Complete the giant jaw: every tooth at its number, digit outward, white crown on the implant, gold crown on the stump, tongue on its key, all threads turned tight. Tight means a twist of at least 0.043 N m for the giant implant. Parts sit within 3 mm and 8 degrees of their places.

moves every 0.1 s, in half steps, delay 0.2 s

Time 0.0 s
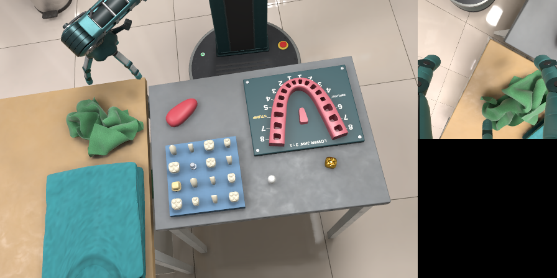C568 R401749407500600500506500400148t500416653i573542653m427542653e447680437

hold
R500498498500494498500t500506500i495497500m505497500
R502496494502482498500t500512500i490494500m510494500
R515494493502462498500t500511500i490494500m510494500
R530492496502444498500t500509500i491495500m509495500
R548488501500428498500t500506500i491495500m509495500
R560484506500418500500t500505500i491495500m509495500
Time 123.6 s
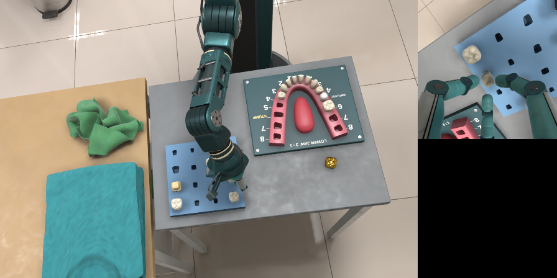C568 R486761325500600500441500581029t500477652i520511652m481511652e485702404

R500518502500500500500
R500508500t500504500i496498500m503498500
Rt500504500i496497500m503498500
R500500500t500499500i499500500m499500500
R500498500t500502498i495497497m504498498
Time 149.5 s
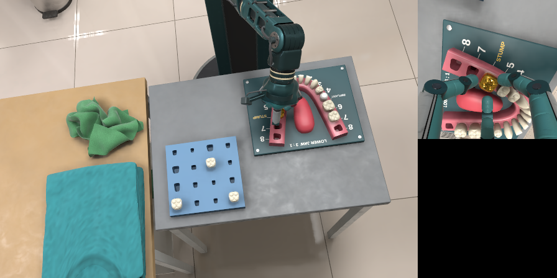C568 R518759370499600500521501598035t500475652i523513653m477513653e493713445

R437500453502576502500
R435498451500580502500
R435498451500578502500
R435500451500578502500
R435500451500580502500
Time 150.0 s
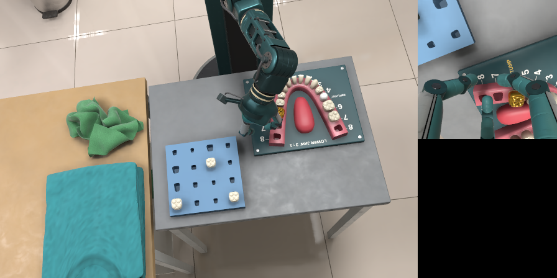C568 R503758358499600501575500566035t500474653i522513653m478513653e497712431

R435500451500580500500
R435498451500580500500
R435498453500582502500
R439500457500582502500
R445500463500576502500
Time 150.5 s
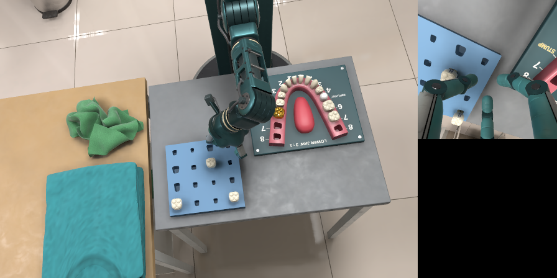C568 R485758345501600502600499495035t500474653i522513653m478513653e496704408

R454500473500568502500
R470504488498552502500
R486510500498536502500
R496508504498518500500
hold
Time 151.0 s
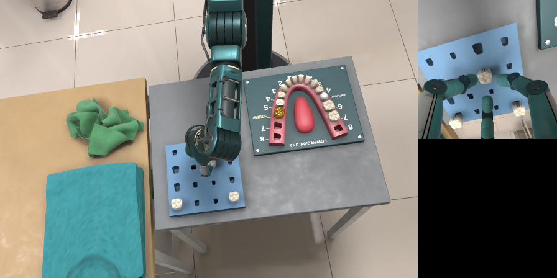C568 R472759336500600501575500434035t500474653i522513653m478513653e489691389

R500500500500500500500
hold
hold
R500508498
R500516498
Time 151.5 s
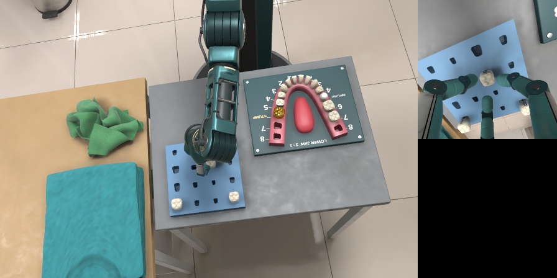C568 R471760337500600501569500428035t500474653i522513653m478513653e488691388

R500524498
R500532498498500500500t500503500i497498500m503498500
R500528500t500506500i495497500m505497500
R500518500
R500508500t500506500i495497500m505497500
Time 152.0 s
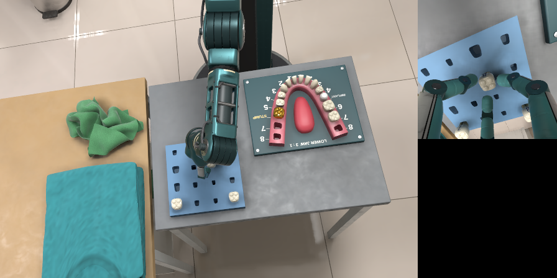C568 R471765336500600500570500428034t500475653i522512653m478513653e488689387

Rt500502499i498499499m502499499
Rt500505498i494496497m506496497
R500500500t500508495i489494494m510494494
R500486498t500509496i488493494m511493494
R500468498502498500500
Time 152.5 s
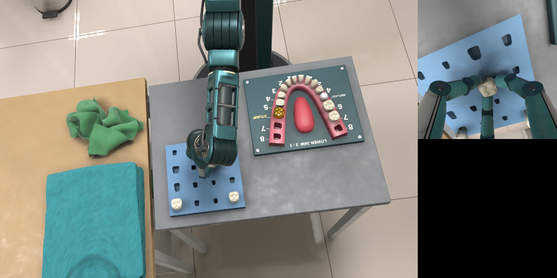C568 R471767336500600500570500428025t500479653i518511653m482510653e488688386

R498446496506486496500
R498436492510474492500m510494495
R506450484510478492500
R520474476504488492500
R548490467498504490500
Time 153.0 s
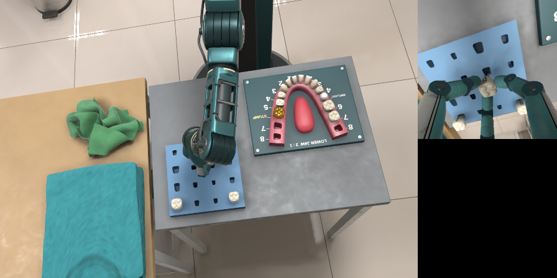C568 R471757335503600504577500436024t500480652i518510652m483510652e487689386

R578498463494522490500
R606498463488538492500
R626500464486550494500
R638500472486558496500
R640498484486562500500
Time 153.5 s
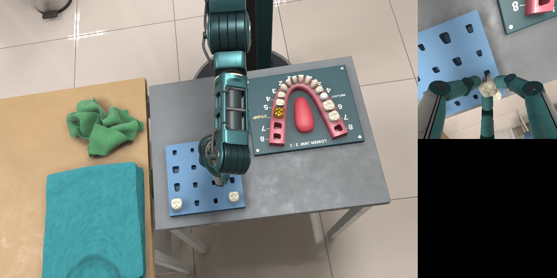C568 R487754326511599500569492428024t500480652i518510652m483510652e493680378

R638500502490566504500
R636500520494570506500
R631500544502570508500
R623500562510568506500
R615498576514566502500
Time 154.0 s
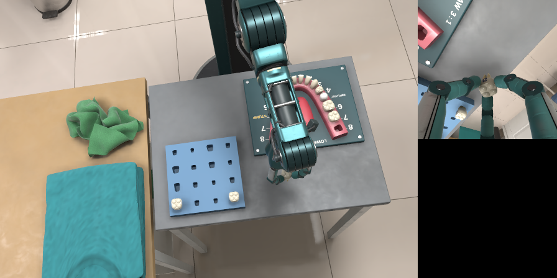C568 R525754324503599484517484403024t500480652i518510652m483510652e510676378

R605500587516564498500
R583506593514556494500
R561510591508546490500
R535516578504532488500
R515520558504518490500
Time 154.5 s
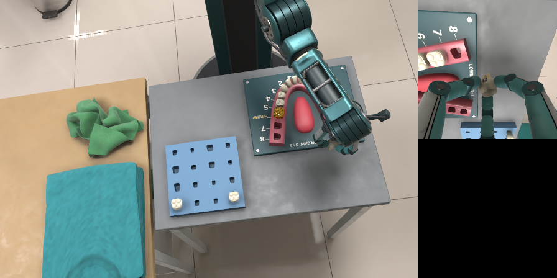C568 R554754346494600497459495409024t500480652i518510652m483510652e521685389

R504516532502508494500
hold
hold
hold
R502504502498496500500
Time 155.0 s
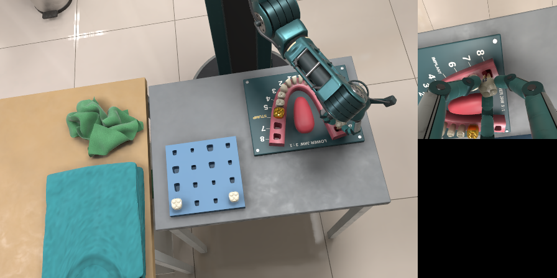C568 R559757359500600500444500417024t500480652i518510652m483510652e517696401

R502508502496494502500
R500518502498496502500
R500526500
R500528500
R500526500t500506498i492494496m508496497
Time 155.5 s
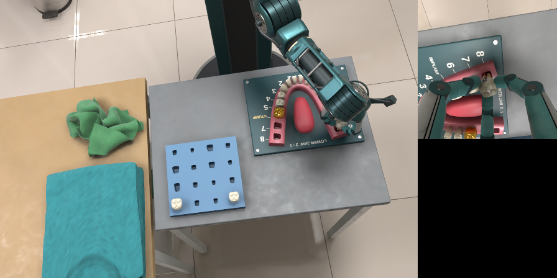C568 R560759359499600499447498415024t500480652i518510652m483510652e518696402

R500520500t500502499i497498499m503499499
R500512500t500499500i501500500m499500500
Rt500499500i501501500
Rt500498500i502501500m499501500
Rt500498500i502501500m498501500
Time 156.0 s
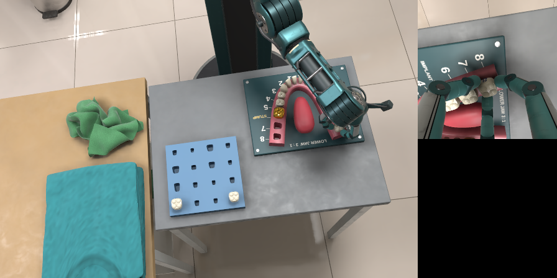C568 R560765359499600499447498415026t500479652i518511653m482511652e518695401

Rt500497500i502501500
Rt500497500
R500498500t500497500
R500486500t500497500
R498472500t500497500i502501500m498501500
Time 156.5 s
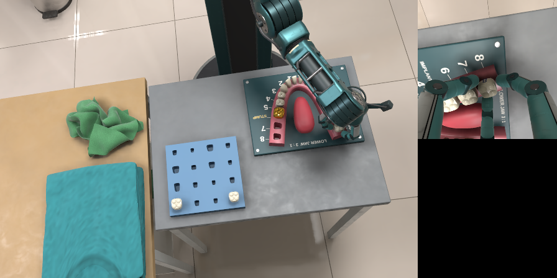C568 R560766359499600499447498415031t500476652i521512653m480512652e518695401

R490472496500504500500t500499500m497502500
R480478490500510500500i502501500
R458488481500520498500
R432496471500534496500
R407500459500546494500
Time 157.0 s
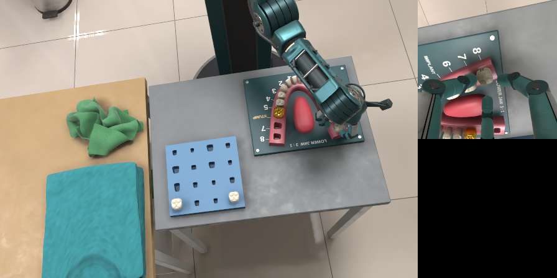C568 R557760357499600499442498418037t500473652i523513653m477513652e517696402

R391500453498554494500
R385500450498556496500
R385500450496556496500
R385502450496558496500
R385500448496558496500
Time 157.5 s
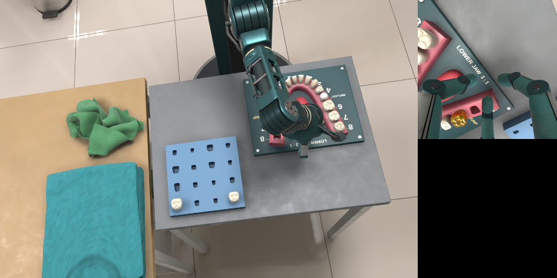C568 R529759345504600497412502453037t500473652i523513653m477514652e501701403

R385500448494558496500
R385500450494558498500
R385500450494558498500
R385500448492558498500
R385500450492556500500
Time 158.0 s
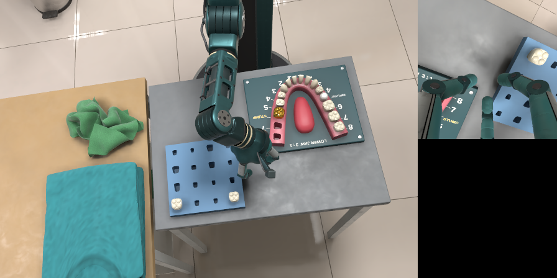C568 R498760331504599491400505507037t500473652i523513653m476514652e487701403

R385500450492556500500
R387500447492558500500
R389500447494558502500
R399498453494552502500
R413498461494544504500
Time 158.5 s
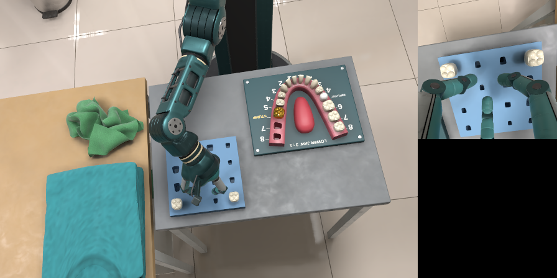C568 R466760316499599484419509558037t500473652i523513653m476514653e476697399

R440500471494530504500
R466500480496518502500
R486500490498508502500
hold
hold
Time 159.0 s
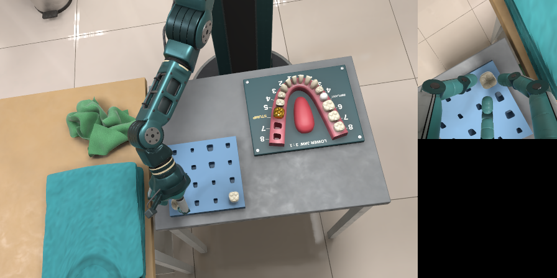C568 R448760308492598481441510580037t500473652i523513653m476514652e468689392

hold
hold
R502506500
R502514502
R502522500
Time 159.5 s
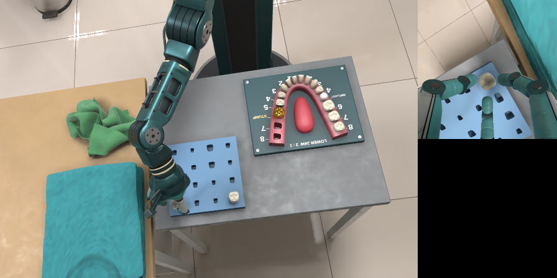C568 R448760308491598481441510580037t500473652i523513653m476514652e468689392

R500530500t500502501i497498500m502499500
R500526500t500504501i495497500m504497500
R500518502t500505500
R500508500t500506500i495497500m504497500
Rt500503500i498499500m505497500
